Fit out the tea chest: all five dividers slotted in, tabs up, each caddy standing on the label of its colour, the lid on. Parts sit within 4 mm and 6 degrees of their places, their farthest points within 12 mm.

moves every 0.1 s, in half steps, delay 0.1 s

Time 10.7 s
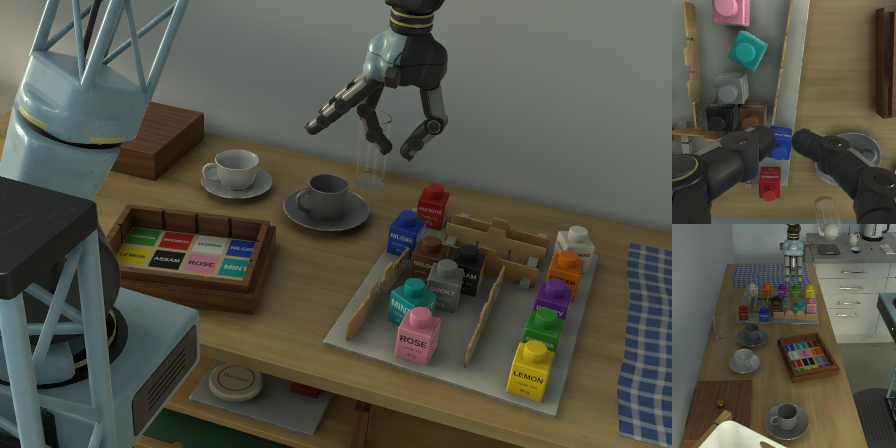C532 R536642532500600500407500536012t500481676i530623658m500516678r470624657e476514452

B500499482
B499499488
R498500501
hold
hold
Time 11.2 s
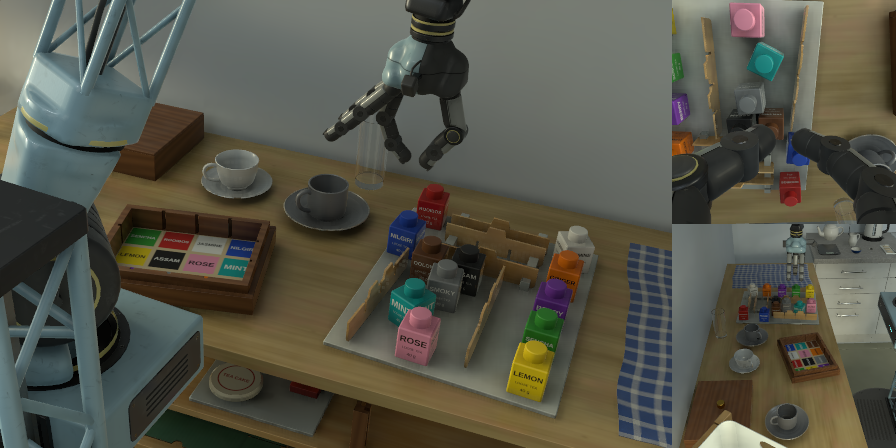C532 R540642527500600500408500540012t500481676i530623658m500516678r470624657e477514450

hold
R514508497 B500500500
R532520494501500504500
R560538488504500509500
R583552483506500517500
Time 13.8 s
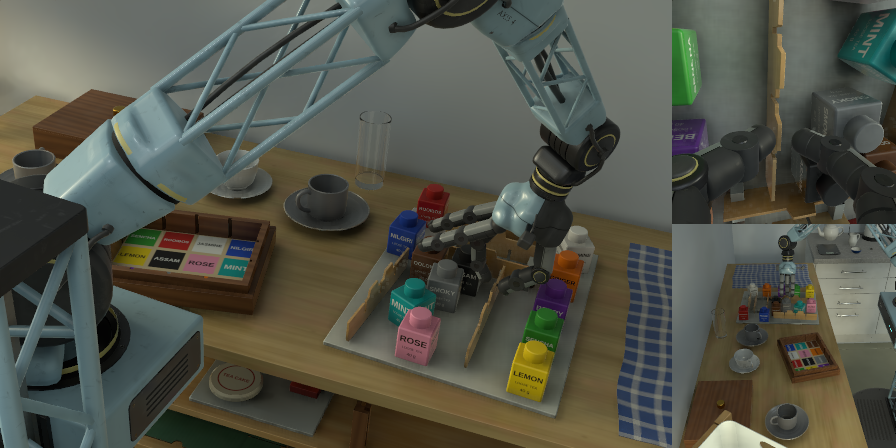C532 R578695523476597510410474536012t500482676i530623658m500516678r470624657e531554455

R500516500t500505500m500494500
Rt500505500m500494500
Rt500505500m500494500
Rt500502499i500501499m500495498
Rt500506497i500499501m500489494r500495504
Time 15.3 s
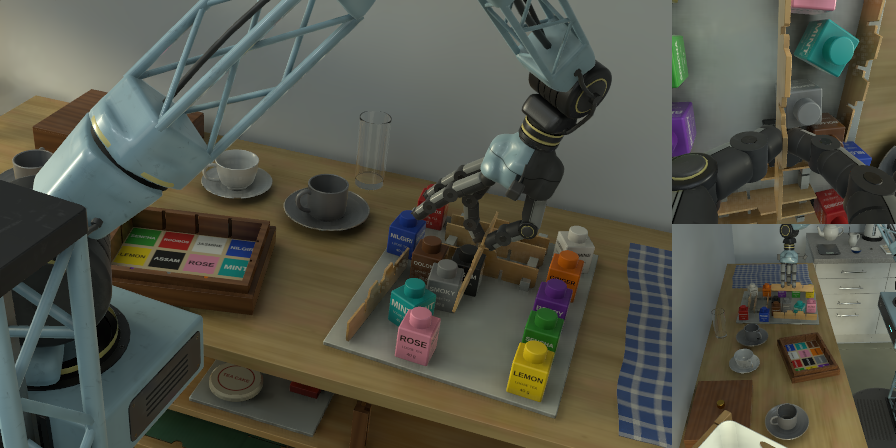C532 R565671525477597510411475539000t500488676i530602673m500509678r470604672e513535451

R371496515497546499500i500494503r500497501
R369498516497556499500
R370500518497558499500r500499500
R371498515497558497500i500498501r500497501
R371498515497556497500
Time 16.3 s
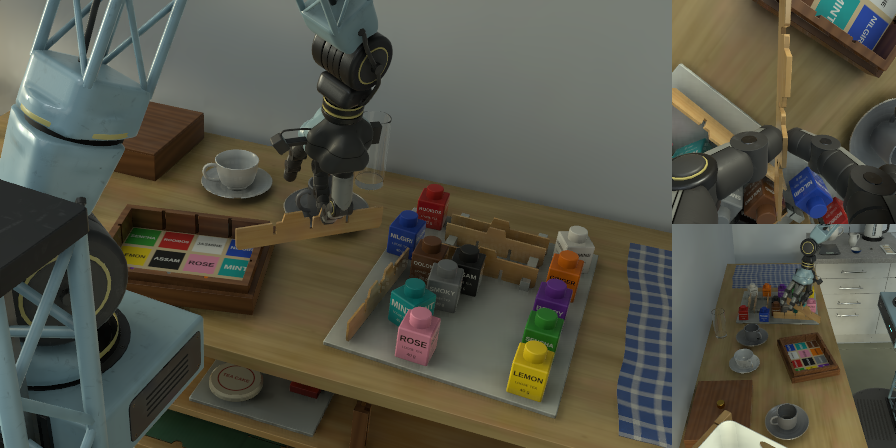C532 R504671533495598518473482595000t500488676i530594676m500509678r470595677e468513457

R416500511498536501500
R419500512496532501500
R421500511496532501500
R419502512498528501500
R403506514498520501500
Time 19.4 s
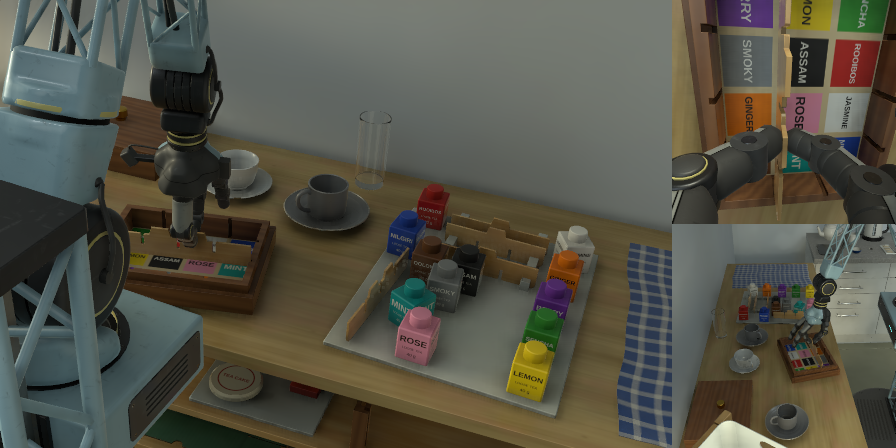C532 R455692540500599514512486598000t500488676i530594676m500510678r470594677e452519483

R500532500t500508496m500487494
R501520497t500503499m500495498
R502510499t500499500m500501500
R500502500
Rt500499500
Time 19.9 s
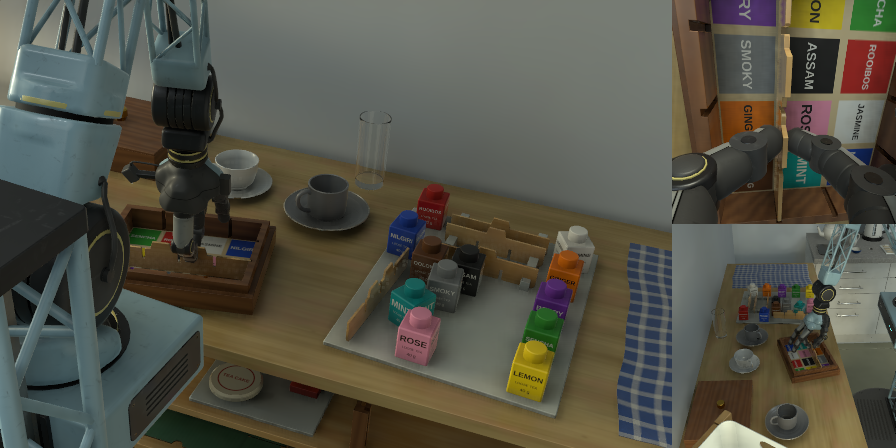C532 R455698540500599514512486598001t500487676i530594676m500511679r470594677e452522488

R500500500t500499500m500500499
R500496500t500497500m500502500
R500480500t500494500i500510495m500506500r500510495
R506462500t500498500i500515492m500502500r500516491
R531444497t500496500i500520489m500504500r500517490
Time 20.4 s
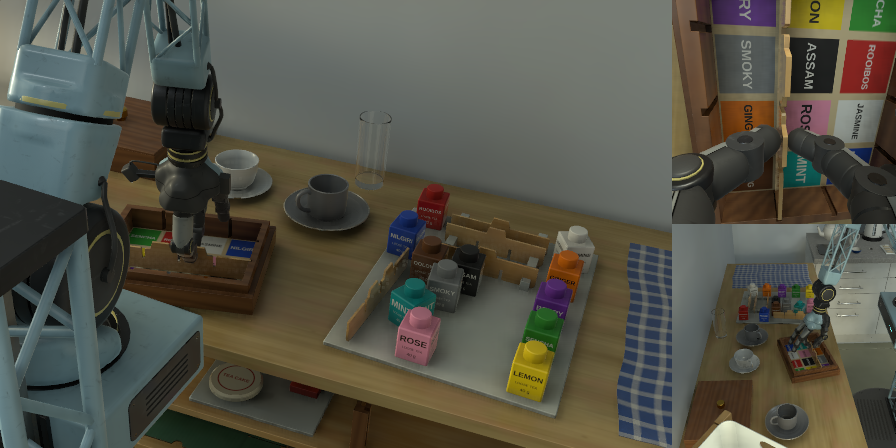C532 R455695540500599514512486598008t500483676i530599674m500515678r470599675e452520484

R559436497500498500500t500498500i500518488r500516489
R580448497500486500500i500514490m500502500r500514490e533480442
R588466496500474500500i500506495r500511491e537492462
R586482495498464501500i500508493r500508494e539500479
R580490495500458500500i500505496e538504487
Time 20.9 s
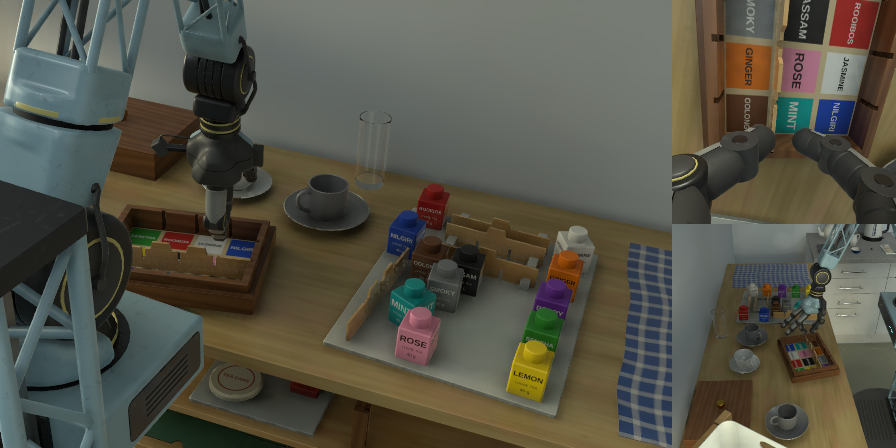C532 R472683539498599514500486599013t500481676i530620661m500517678r470621660e460515471

R573494495499452498500e536506495
R571498496499450498500i500501499e545510494
R576498497499448498500i500501499e557512491
R581500494500446500500i500502498e566516487
R588500494500440500500
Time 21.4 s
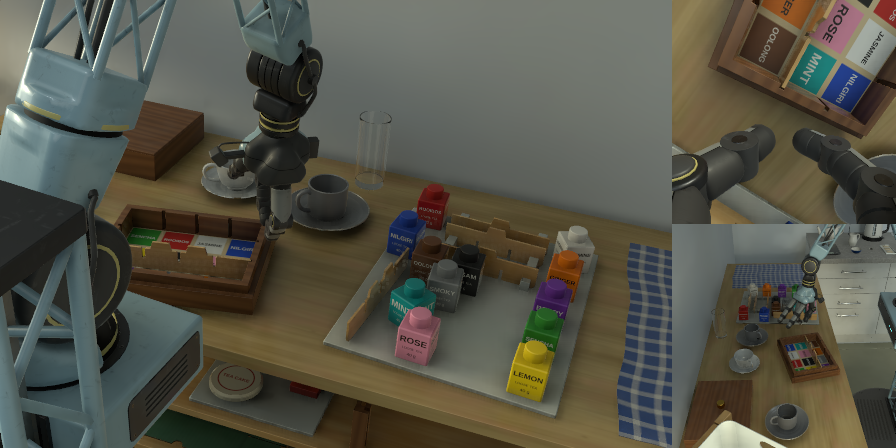C532 R491682538493599512458487590013t500481676i530623659m500517678r470624657e473518469

R590502495502438499500
R592500495502438499500i500503497
R594500494502440499500
R601502495499444498500
R605506494499460498500
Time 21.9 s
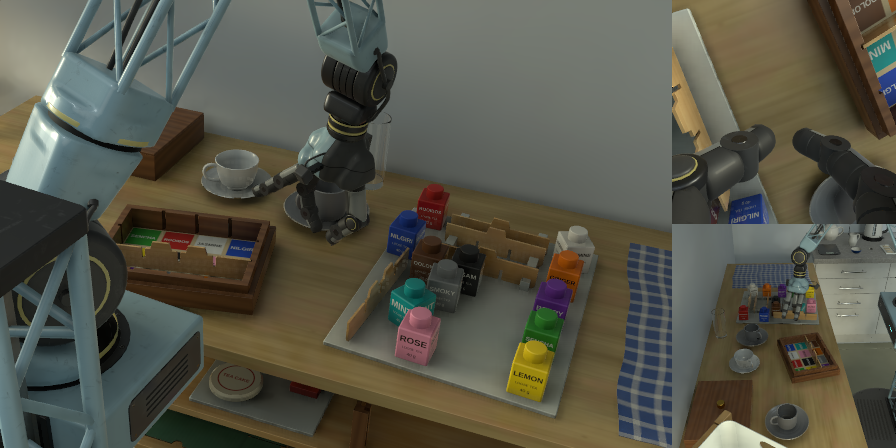C532 R514682536488599508418486555013t500481676i530622659m500517678r470624657e492525465

R607508493
R591512493502496499500
R565514496
R534512500
R513506499
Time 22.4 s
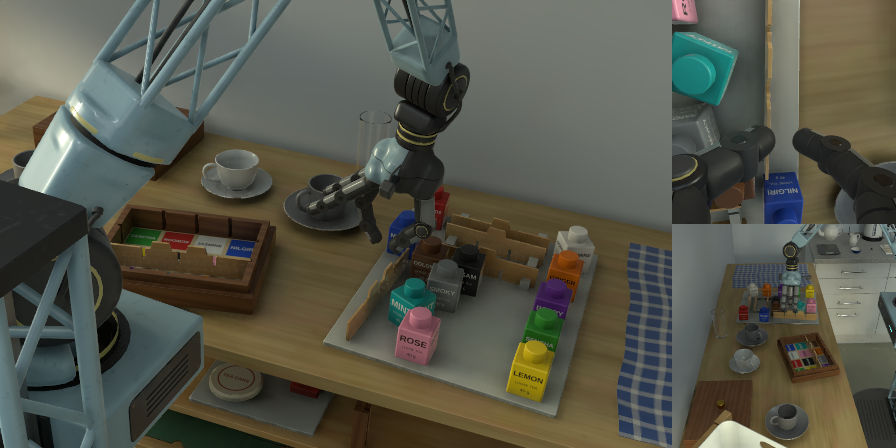C532 R536685535487599506411486544013t500481676i530622659m500517678r470624657e504532464

hold
hold
hold
R498514501
R498532501
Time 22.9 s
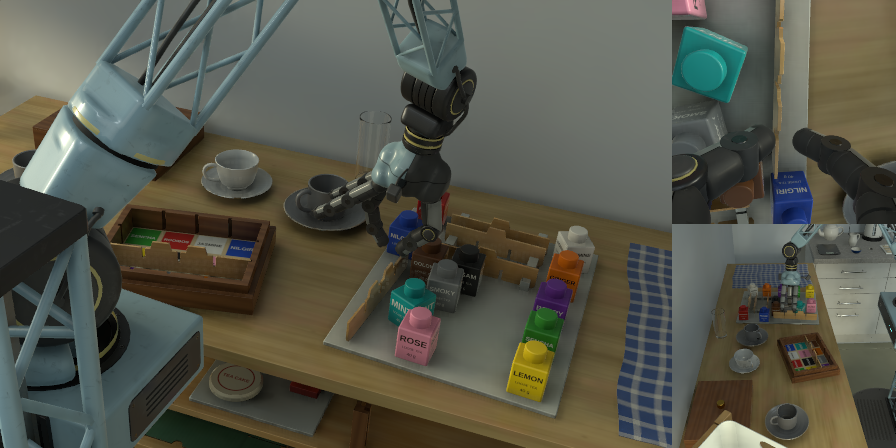C532 R537685535488599507411486544013t500481676i530622659m500517678r470624657e504532464

R499550503498498501500
R499554503t500502500i500502498m500498500
R498546501t500505500m500494500
R499534498t500505500
R499516498t500505500m500494500
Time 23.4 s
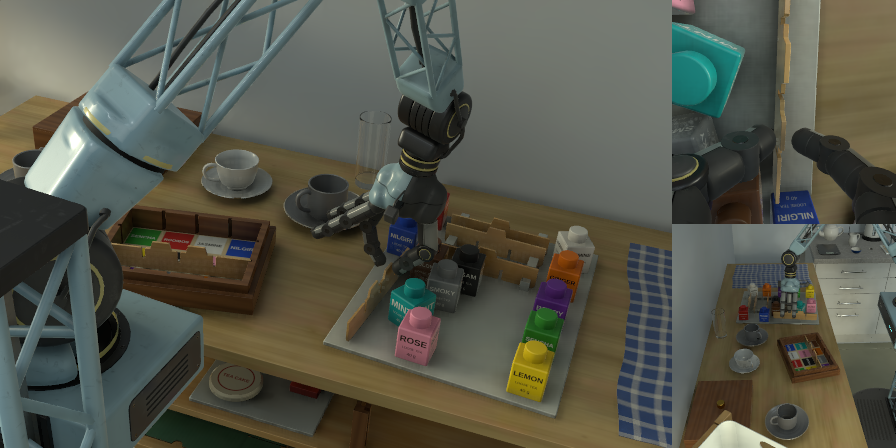C532 R537697535487599505411486544008t500483676i530622660m500514679r470624657e509538469

R500506500t500505500m500494500
Rt500505500m500495500
Rt500502499m500495498
Rt500506497i500500499m500489494r500497502
R500498500t500510495i500496503m500483491r500493506
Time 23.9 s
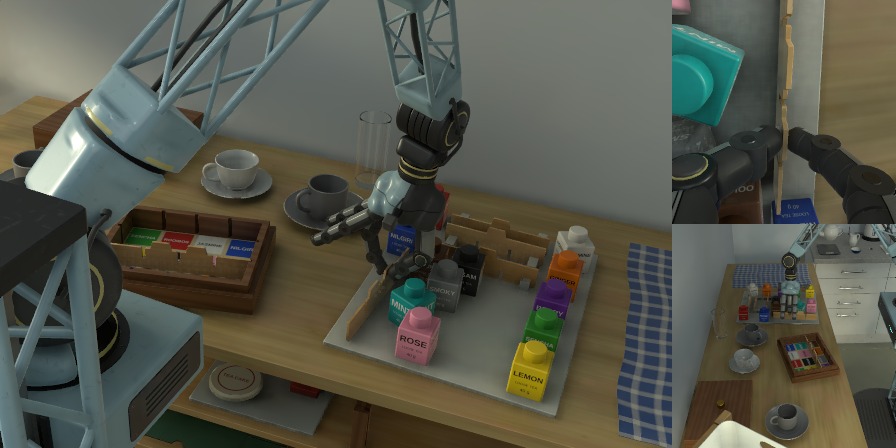C532 R537698535488599506411486544000t500487676i530621660m500510679r470624657e510539469

R500482500t500511495i500493505m500483491r500492506
R498458501t500512495i500494505m500482492r500492506
R484428504t500511495i500496503r500492506
R467408508500502500500r500492505
R434412517500510500500i500498501r500492505
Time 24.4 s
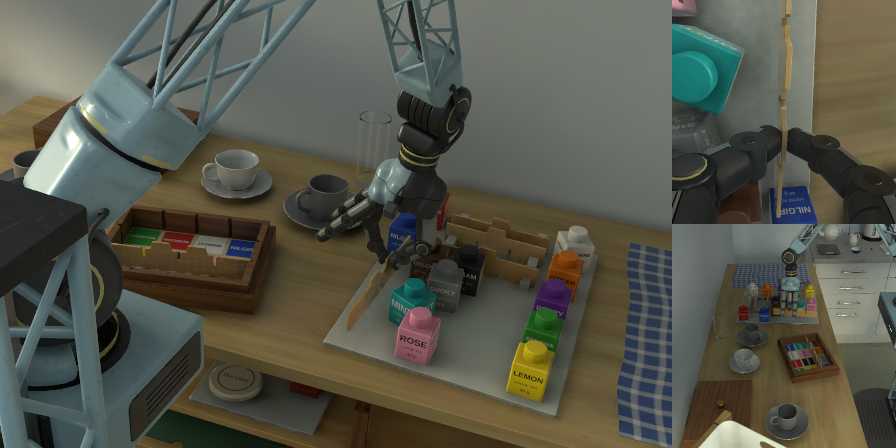C532 R535688536488599506411486544000t500488676i530610669m500509678r470613666e502531465

R408432523500522500500r500492505
R398460524500542500500r500492505
R402476523500556500500i500496502r500492505
R405488521498564501500i500495503r500493504
R406494523498564501500i500495503
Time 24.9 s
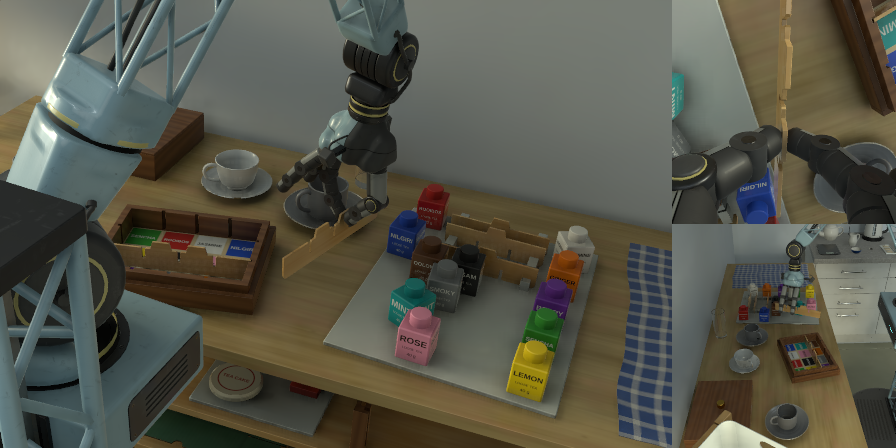C532 R512675541491599510429487570000t500488676i530606671m500509678r470601674e482520466

R410498522498562501500i500495503
R415498520500558500500
R422498519500556500500
R424500519500552500500
R425500518500550500500
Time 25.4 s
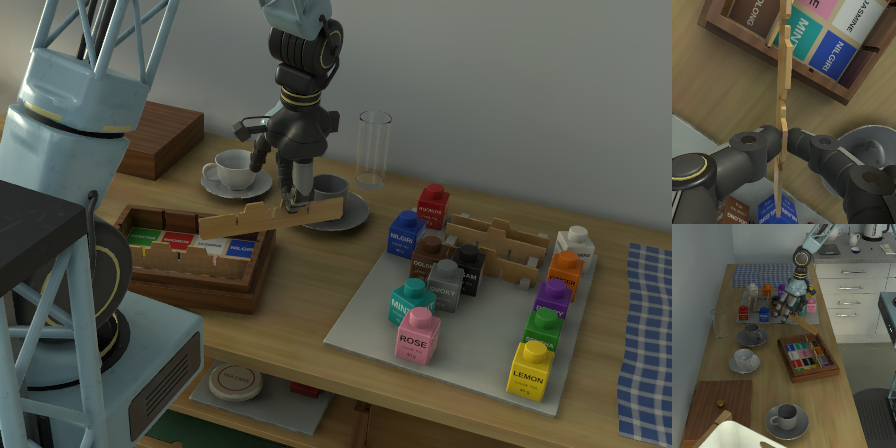C532 R491675547497599512474487596000t500488676i530601674m500509678r470598675e465516471

R424502519500546500500e452494514
R420502520500542500500e464496512
R412508521500532500500e468500517
R400514525501518502500
R406522523
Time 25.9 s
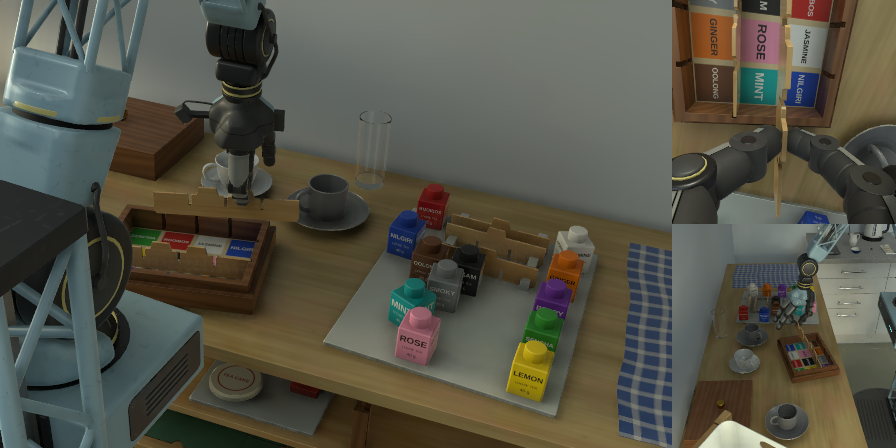C532 R470676552502599512509487599000t500488676i530601674m500509678r470598675e454515475

R434528517
R469524508
R490514502
R498502501500500500500
R500498500
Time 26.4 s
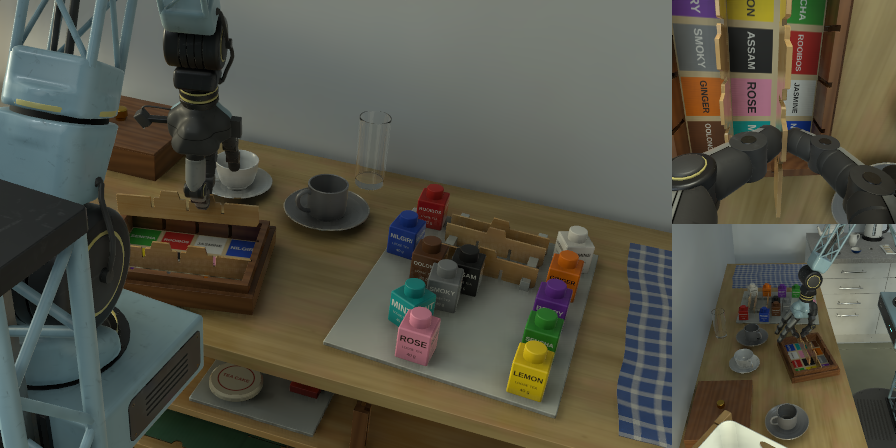C532 R458681555501599512510488599000t500488676i530601674m500509678r470598675e451517480

hold
R502502499
R501508502501500504500
R501518502500500506500
R503524501
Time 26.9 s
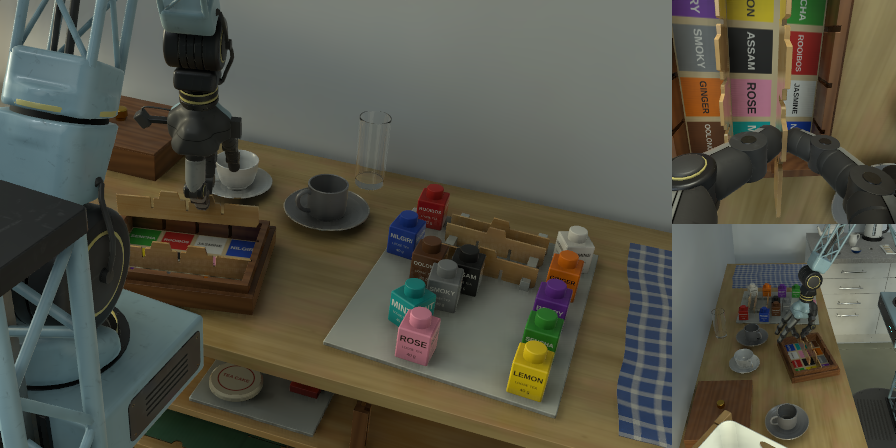C532 R458682555500599513510487599000t500488676i530601674m500509678r470598675e453518481

R500528500
R497524499
R500522500
R502520499
R500518500
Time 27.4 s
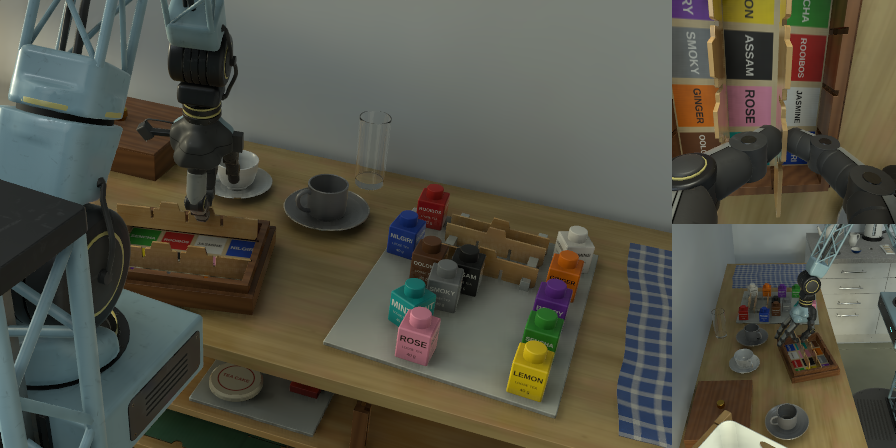C532 R458688555498599512511488599000t500488676i530601674m500509678r470598675e455521487

R498510501
R500504500
hold
hold
hold
R499514498
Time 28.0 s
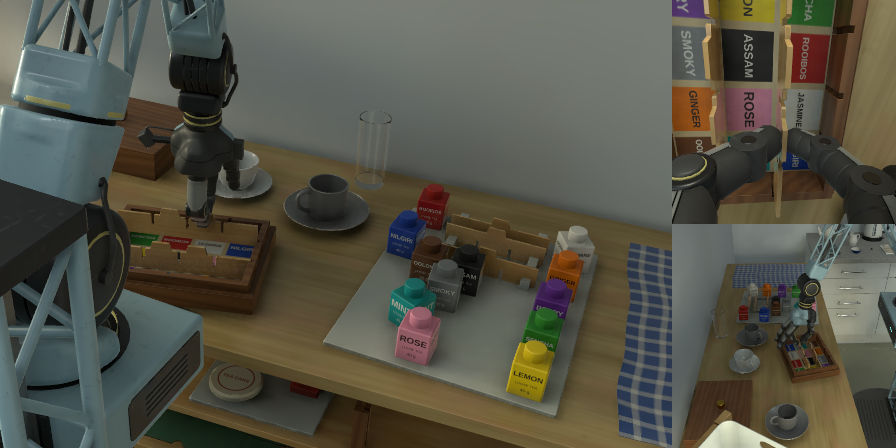C532 R458690555498599513511488599000t500488676i530601674m500509678r470598675e455522488

R499528498
R500538500
R501532502t500508497m500486494r500499500
R500522500t500503499m500495498
Rt500499500m500501500r500501500
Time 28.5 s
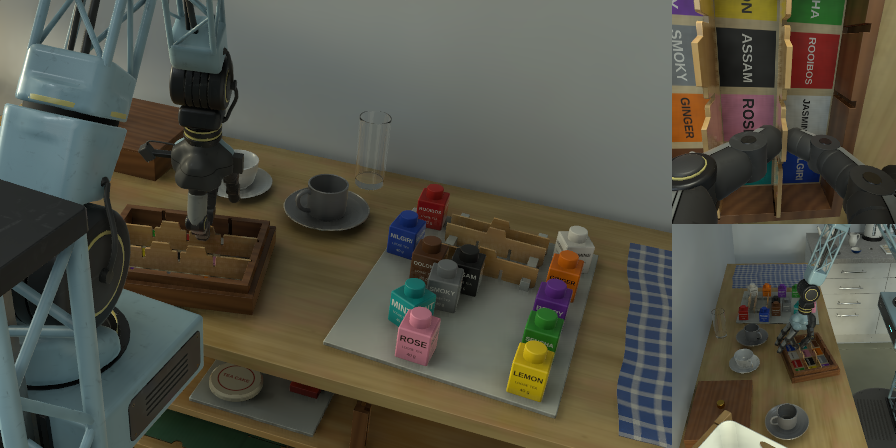C532 R458698555498599512511488599000t500487676i530601674m500509678r470597676e456526494

Rr500501500
Rt500499500
Rt500499500m500500499
R499496498t500497500m500503500
R501480497t500494500i500508495m500507500r500509495
R506462498t500498500i500512492m500503500r500514492
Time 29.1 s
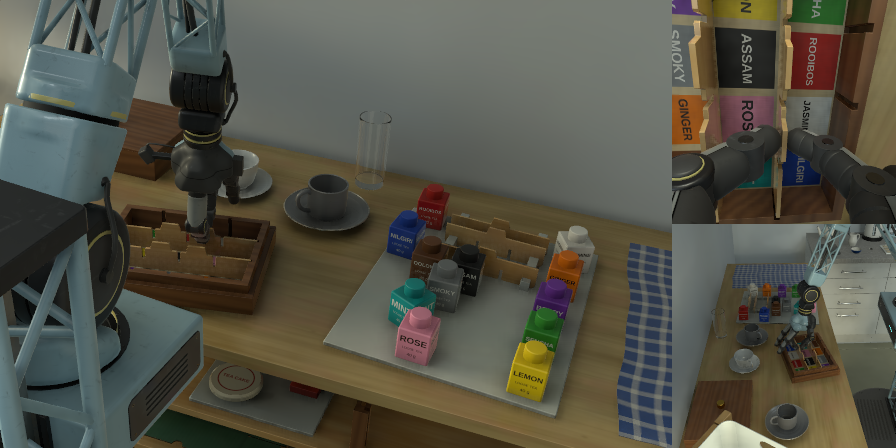C532 R458697555498599512511488599005t500484676i530601674m500512678r470598675e455525493

R525438497t500496500i500514491m500504500r500515491
R550424496t500494500i500514490m500505500r500512491
R583430494t500491500i500512491m500508500r500509493
R607448489498500501500t500489500i500509493m500510500r500508493
R624470489496496500500t500488500i500505495m500511500r500509493
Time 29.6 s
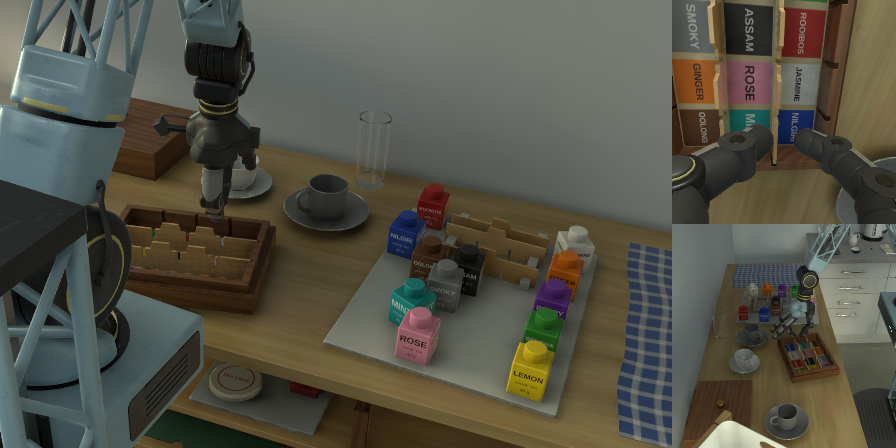C532 R470682554499599513510487599022t500476676i530621661m500521678r470617663e461518478

R628484487496492500500m500510500
R630494486494490500500i500503497
R630498486493490498500m500503500r500501499
R631500488493490498500i500505496
R629502489495490498500i500505496
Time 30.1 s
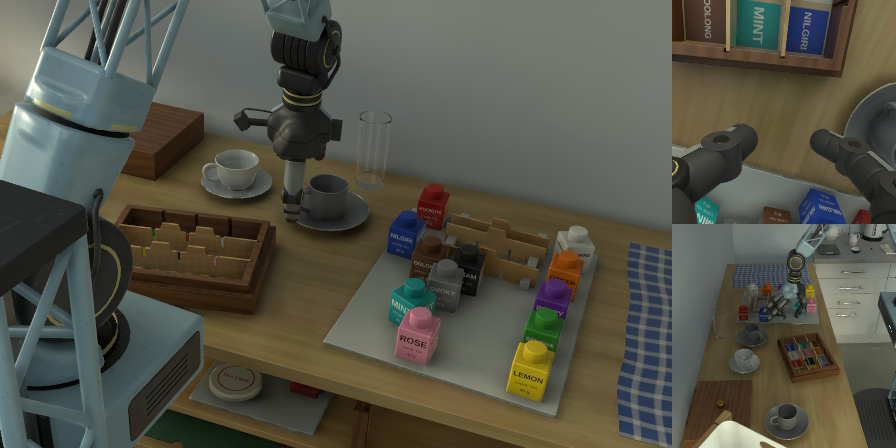C532 R502678550498600508503492600043t500466676i530621660m500532678r470624657e476522476

R628500487495490498500
R628500487495490498500i500501499
R628500487494490496500i500501499
R631502488494490496500
R631502488495492498500i500502498
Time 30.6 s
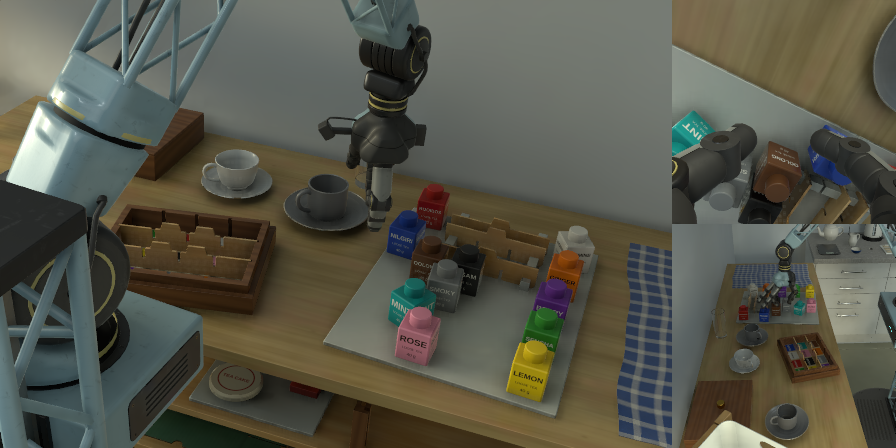C532 R535678547499600503494497600043t500466676i530623658m500532678r470624657e492530476

R628504487497494497500
R622506487
R607508489
R581512493
R554514494
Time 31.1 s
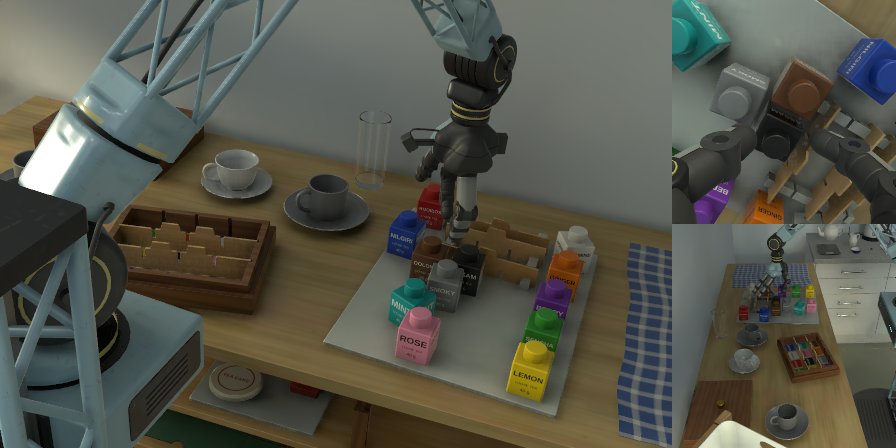C532 R566680544500600500490500599043t500466676i530623659m500532678r470624657e506539476

R523510498
hold
hold
R500500500500500500500
R500500500
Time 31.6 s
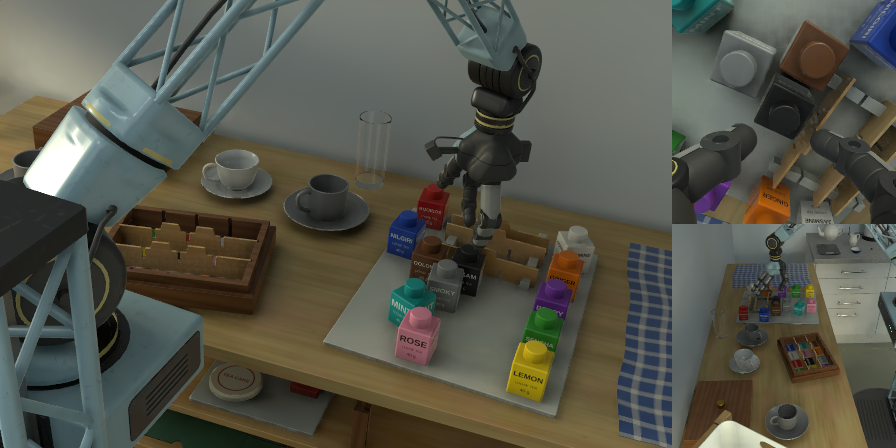C532 R570681544500600501490499600043t500466676i530623659m500532678r470624657e508541477

hold
R497506499
R497518499
R497532499500498500500
R498540501
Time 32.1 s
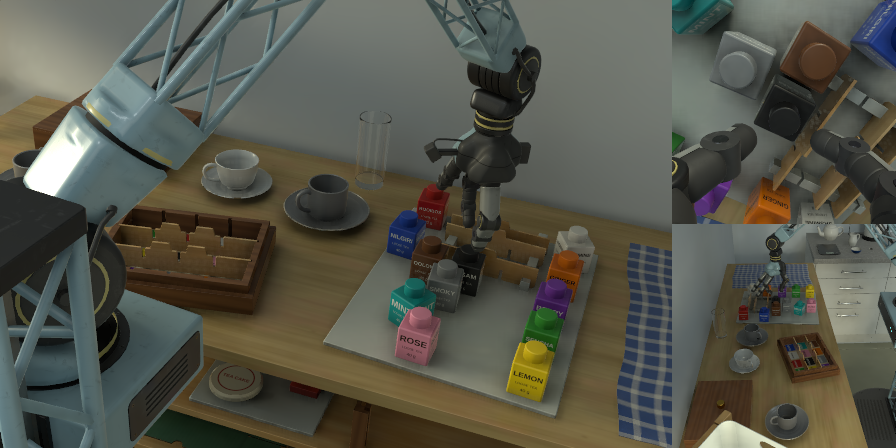C532 R570684543500600501490499599043t500466676i530623659m500532678r470624657e509543477

R498538501t500504500i500502498m500496500
R500532500t500508500m500492500
R500522500t500511500m500494500
Rt500506500m500494500
Rt500502500m500498500
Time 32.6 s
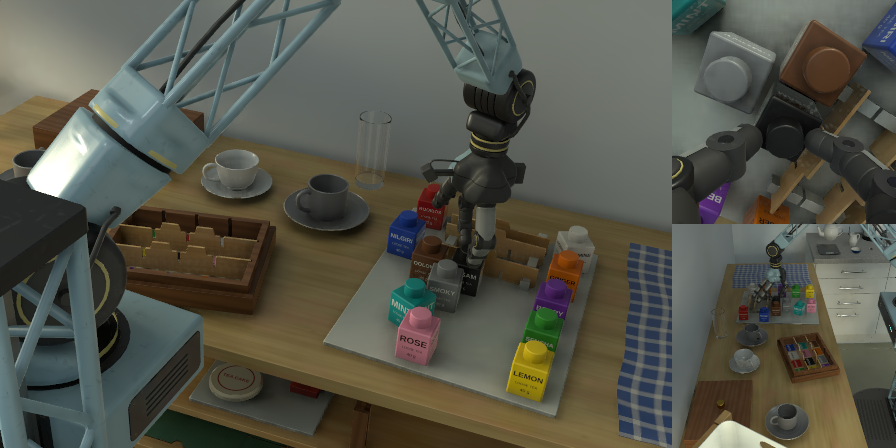C532 R570692544500600501489499599030t500473676i530622660m500526678r470624657e512546480

Rt500503498i500502498m500492497r500498501
Rt500508497i500498502m500486495r500493506
Rt500512496i500494505m500481493r500493506
Rt500511496i500492507m500483494r500492506
Rt500511496i500492506r500492506
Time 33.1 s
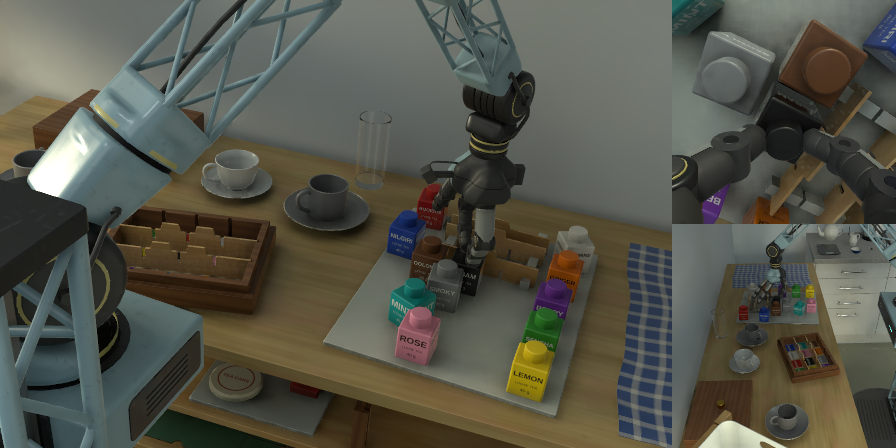C532 R570692544500600501489499599026t500474676i530618663m500523678r470618662e512546479

Rt500511496i500493505r500492506
R500496500i500494504m500483494r500492505
R500480500i500494504r500492505
R500460500r500492505
R500430500i500496502r500492505
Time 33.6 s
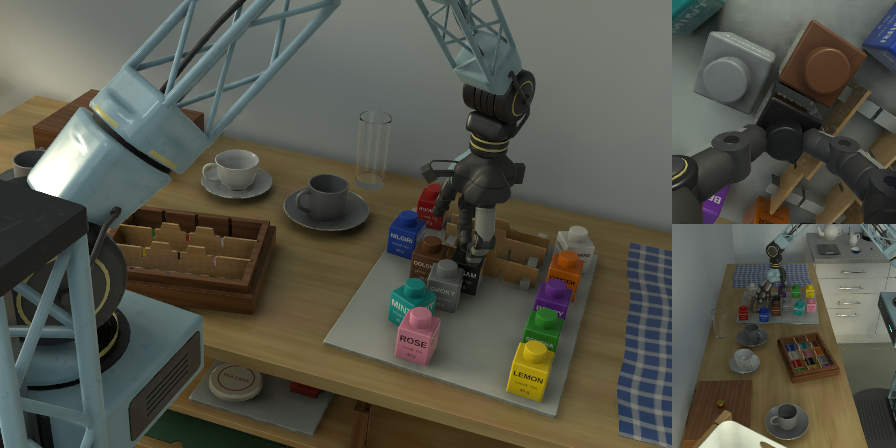C532 R570690544500600501489499599026t500475675i530607671m500523678r470606670e510544478

R501410497r500492504
R501396497
R502394495i500496502
R505394490i500495502r500497501
R509402479
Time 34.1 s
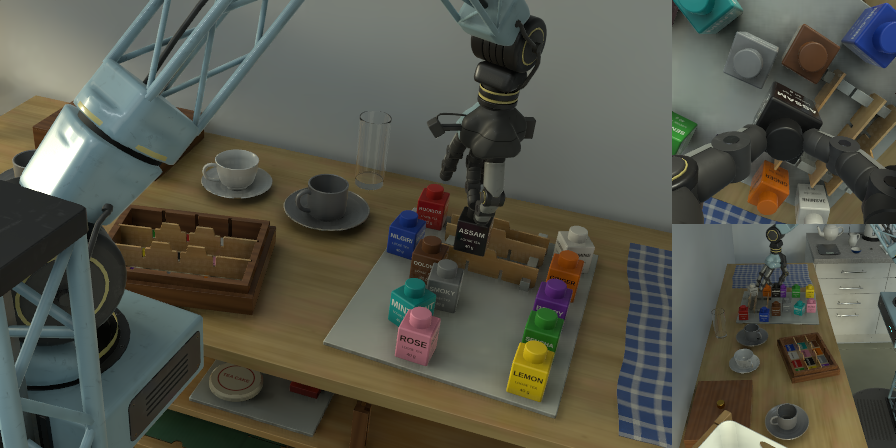C532 R570666543500600501489499599026t500475675i530602673m500523678r470597675e502533471

R518428459i500496502
R525464443i500495502
R525524443
R517570461
R509602479
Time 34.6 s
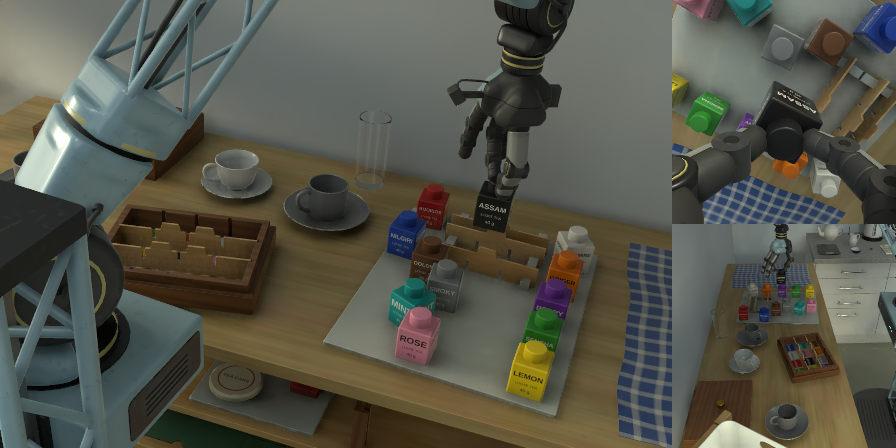C532 R575657532500600501489499599026t500475675i530595676m500523678r470595676e502531465

R505606490500498500500
R502602493
R500598494e541540517
R501580497
R501558497
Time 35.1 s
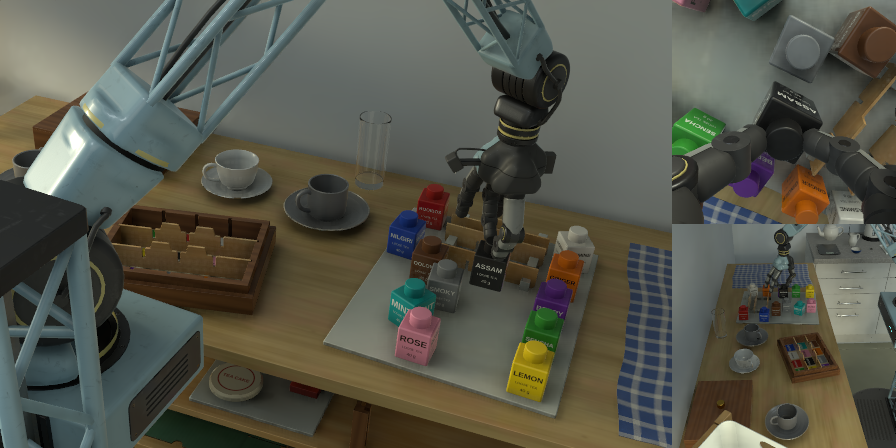C532 R576684529499600501488499599026t500475675i530594676m500523678r470595676e512541469

R500534500
R497524499
R500514500
R500510500
R500506500
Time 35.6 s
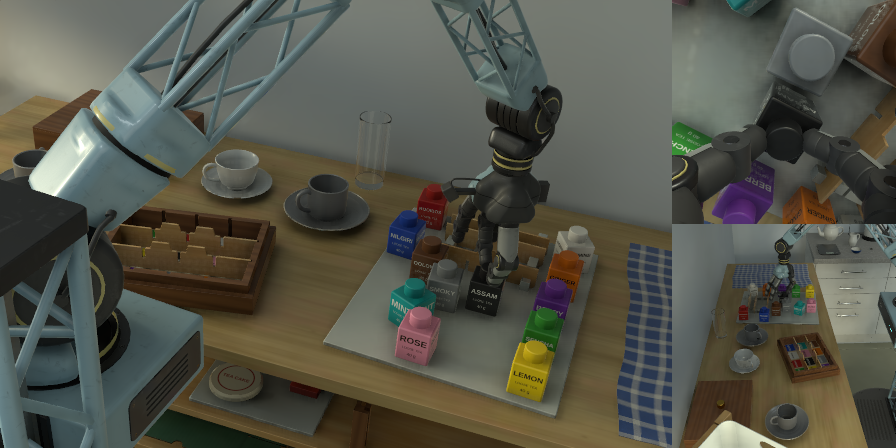C532 R576691529500600501488499599026t500475675i530594676m500523678r470595676e514544471

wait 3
Rt500505498m500491497
R500500500t500499500m500499500
Rm500501500
hold
Rt500499500m500501500
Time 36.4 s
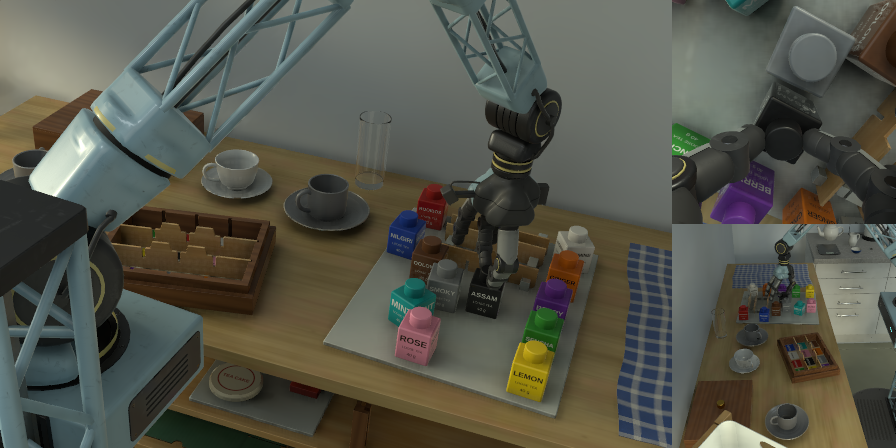C532 R577692529500600501488499599029t500473676i530594676m500525678r470595676e515544471

R498496501m500501500
R498480501t500496500m500504500
R500464504500502500500t500499500i500530481m500499500r500529481
R505452524502512499500m500495500
R507454547506524500500t500499500m500491500
R508470561511540500500m500495500r500509493
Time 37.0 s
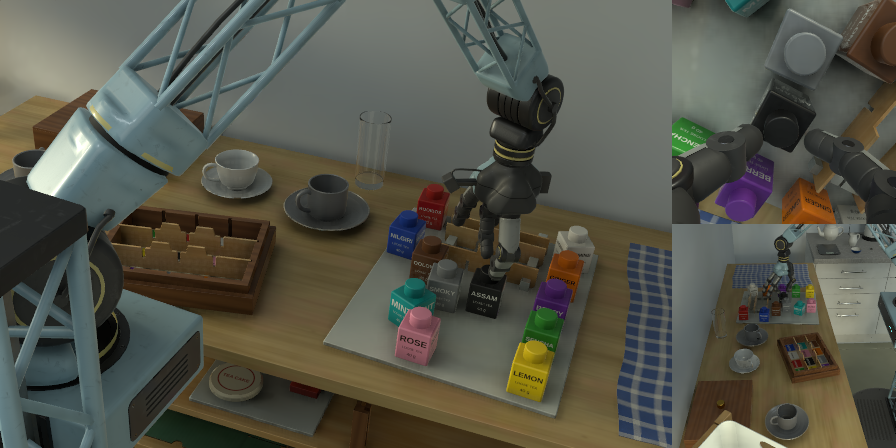C532 R577685532500600502494498600030t500471676i530620661m500524678r470619661e511541471

R509486563513554499500m500495500
R510498565515558499500t500503500m500497499
R507504568514550497500t500508498i500496504m500491496r500495505
R507514557509530496500t500502500i500501499m500498500r500500501
R505518541t500504500i500501499r500501499
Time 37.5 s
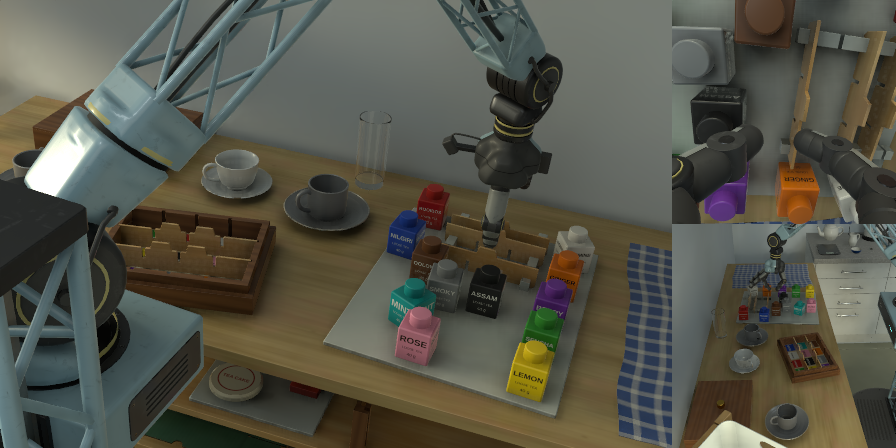C532 R579683549504599512536487592018t500474675i530623659m500515676r470623659e509544479

R503514520t500503501r500502498
hold
R500498500t500504500
Rt500504500
Rt500503499i500498501m500494498r500502498
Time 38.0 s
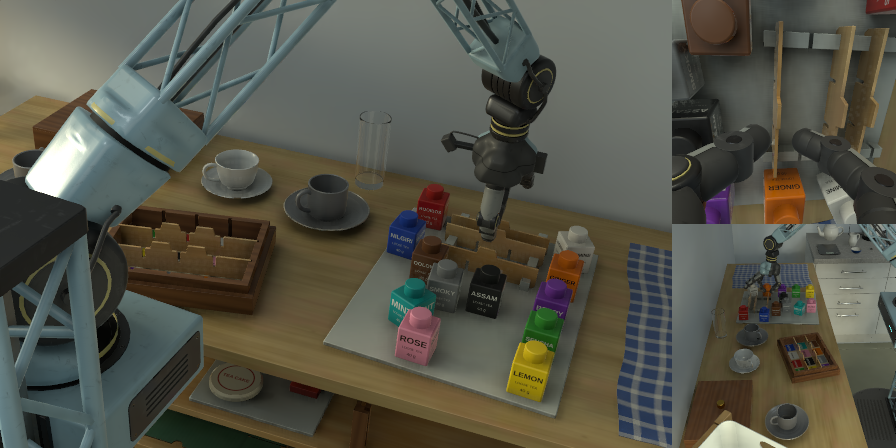C532 R580685553505599513537486592016t500478676i530625657m500517678r470622659e510545481

R500508500t500502500i500500499m500500501r500503497
R498522501t500502499i500500501m500497499r500502498
R498542501t500506498i500497503m500493497r500499500
R498554501t500501501i500501500m500502501r500505496
R500554500t500501501m500499501r500505496
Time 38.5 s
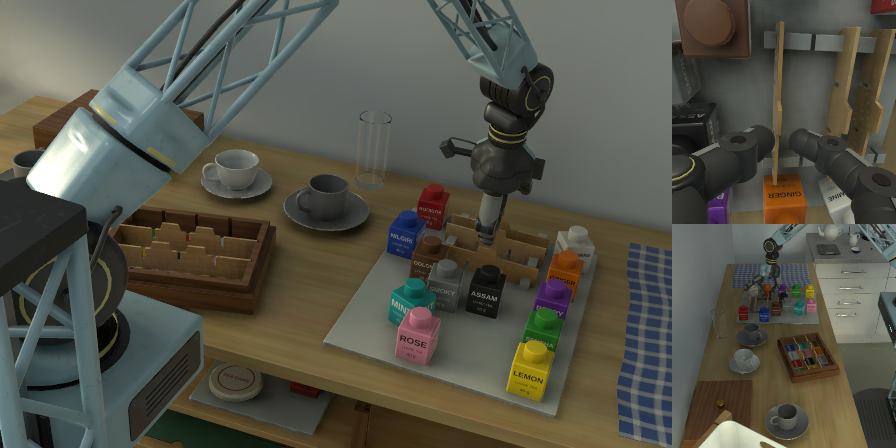C532 R580691553505599513537486592006t500482674i530623659m500511676r470619662e512549483

R500542500t500502501i500502498m500500502
R500524500t500504501m500496501
R500510500t500504500m500496500
Rt500504500m500495500
Rt500505500m500499500
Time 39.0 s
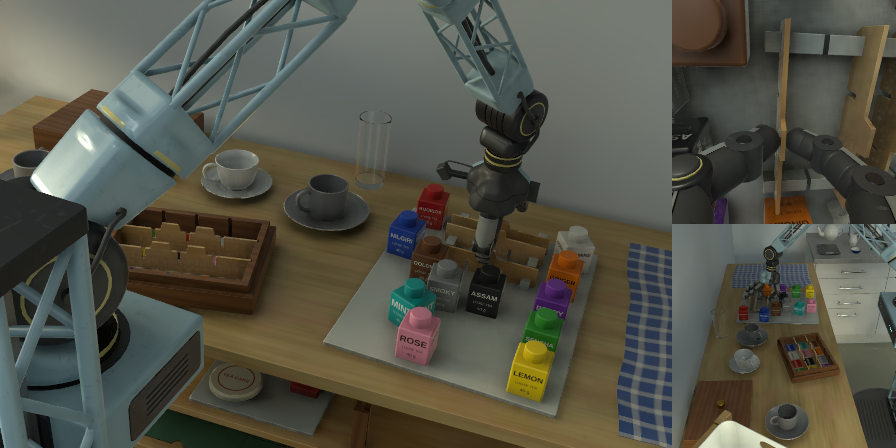C532 R580698553505599513537486592002t500485676i530621661m500510678r470625657e514552485

R499490498t500504498i500503497m500494497r500499501
R499474498t500507497i500500499m500487494r500495504
R500444500t500510495i500496503m500481491r500493506
R498414501i500494505r500493506
R478402500i500495504r500492506
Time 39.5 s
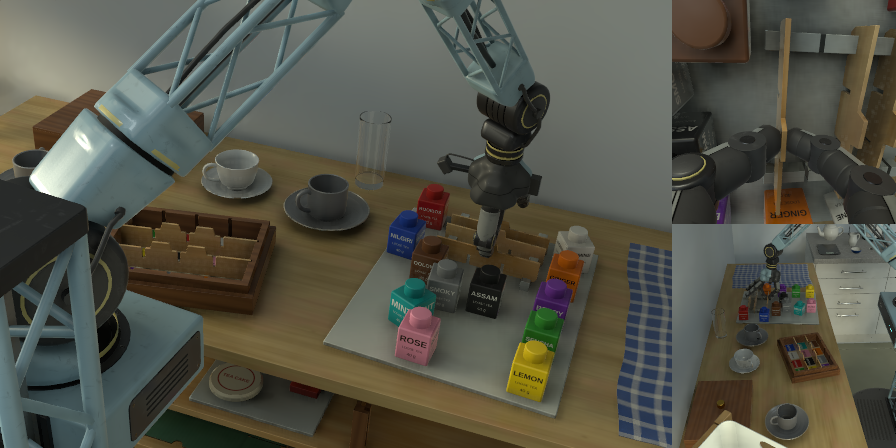C532 R580691553505599513537486592000t500487675i530614666m500509678r470620661e511547482

R442410499t500510496i500497502r500492506
R405438498498506501500i500497502r500492506
R381468497498516501500r500492505
R372490496498528501500i500497502r500492505
R374498495498540501500
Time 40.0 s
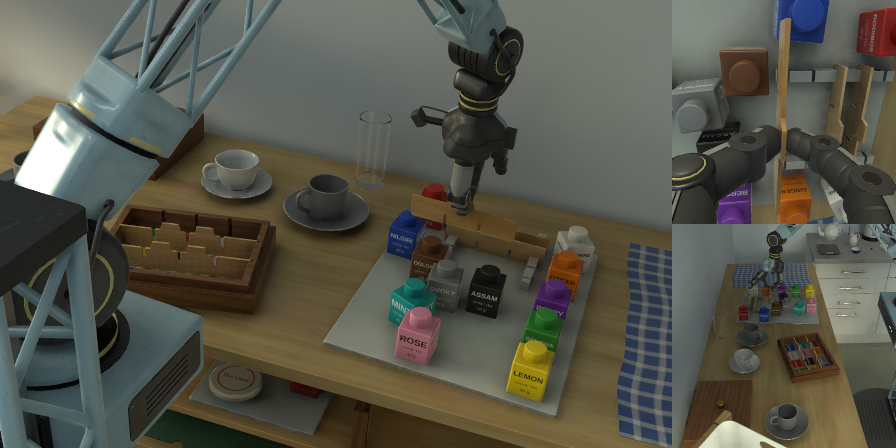C532 R560675552506599512544486589000t500487675i530609669m500509678r470608670e492531479

R376498496498548501500r500494503
R381498497498550501500
R385498497499548503500i500499501r500495502
R390500497499546503500r500495502
R393500496498544501500r500495502
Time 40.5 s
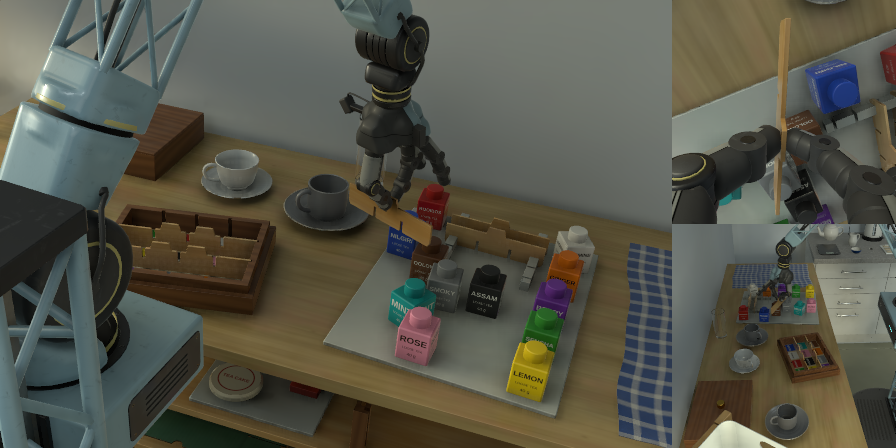C532 R529674551510599509576487564000t500487675i530607671m500509678r470600674e469523482

R396500497500542500500i500501499r500496502
R396500497500542500500
R398500496498544501500
R396500497498544501500
R394500498498544501500
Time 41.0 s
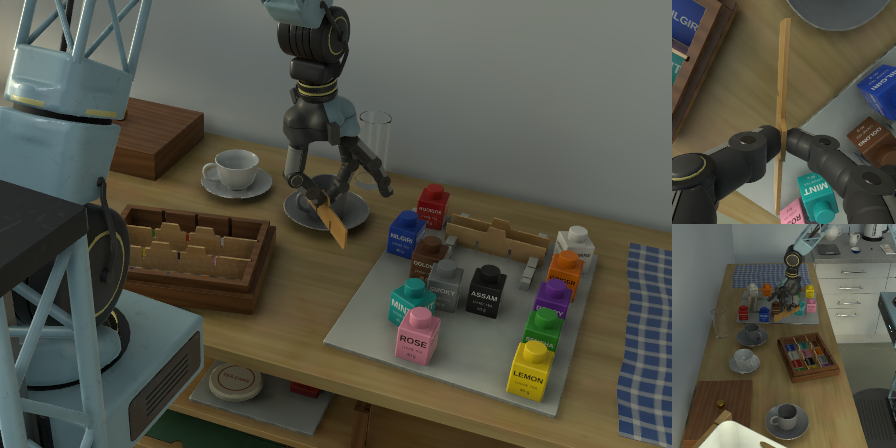C532 R503674550512599504594487530000t500487675i530604673m500509678r470595676e450519484

R393498496500544500500
R393500496499542503500
R390502497499538503500
R383504498500530500500
R376506496500518500500
